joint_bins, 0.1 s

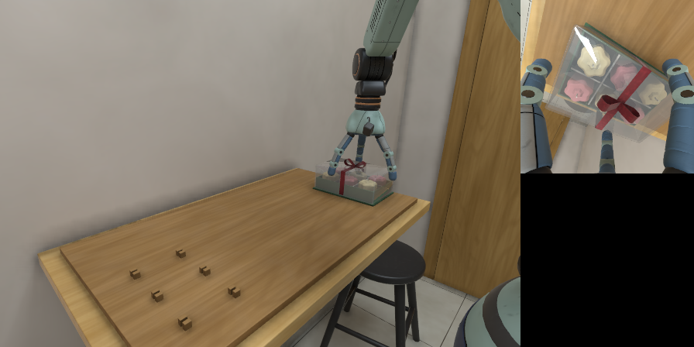R joints 36 28 104 9 41 -46, 378 -287 860, 1 0 -100, 100 6 1, 142, tips 0 -82 147, 71 41 147, -71 41 147. Torso joints 225. Base. Camera -7 412 1086, 71 -64 -30, -67 -74 0

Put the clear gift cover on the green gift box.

129 121 129 128 132 127 255 128 128 128 128 128 128 128 128 128 128 128 128 128
